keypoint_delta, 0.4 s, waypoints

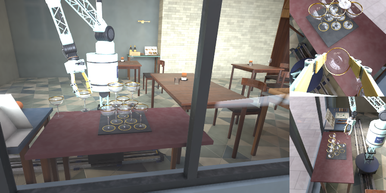R -441 402 1274, 30 93 -21, -57 0 -82, 95. Base. Camera 1340, 1 31 95, 100 -3 0

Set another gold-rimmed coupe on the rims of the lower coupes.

R607389437503499456469501509 B500500500
